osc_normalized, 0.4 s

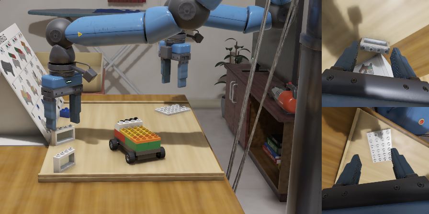R 273 -219 104, 0 0 -100, -60 80 0, 62. L 586 92 70, 0 0 -100, 70 71 0, 67. Base. Camera 450 1410 482, -8 -96 -27, -100 8 2

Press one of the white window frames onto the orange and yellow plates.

[0.000, 0.000, 0.000, 0.000, 0.000, 0.000, -0.32, -0.001, -0.006, -0.155, 0.000, 0.000, -0.006, -0.44, 0.000, 0.000, 0.000]
